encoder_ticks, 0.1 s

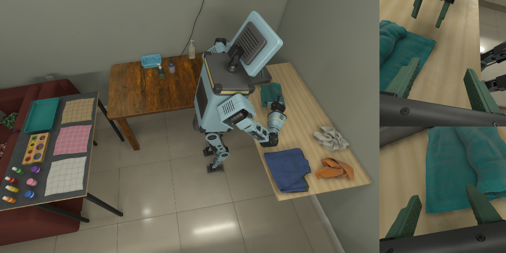R joints 54 20 -66 90 -111 43 -30, 456 76 885, 16 79 -60, 98 -19 1, 65. L joints 46 71 -46 103 -56 65 -77, 395 282 990, 1 -80 -60, -100 -1 0, 65. Torso joints 503. Base. Camera -337 -923 2207, 5 55 -83, 99 -15 -4
2661,2275,1296,3067,788,2537,1707,65,2575,2856,1522,3224,1415,2789,1168,65,503,0,0,2048

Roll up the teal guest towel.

2647,2251,1287,3047,752,2518,1726,65,2564,2859,1522,3219,1420,2786,1150,65,503,0,0,2048
